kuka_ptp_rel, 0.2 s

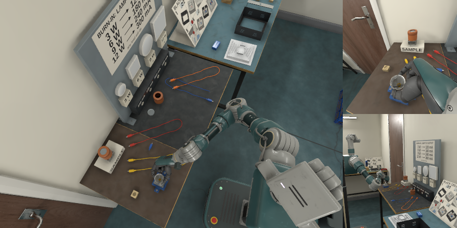R joints 28 42 -53 124 21 -54 92, 476 20 92, 8 69 -72, 99 -14 -3, 26, tips 15 18 124, 15 72 125, 7 45 62, -10 43 56, -22 41 51. Torso joints 702. Base. Camera 299 145 1185, 18 -38 -91, -95 -29 -7

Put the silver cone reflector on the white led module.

PTP_REL {A1 -0.01, A2 -0.30, A3 -0.18, A4 -0.28, A5 -0.39, A6 -0.12, A7 -0.13}
GRIP(10.6)
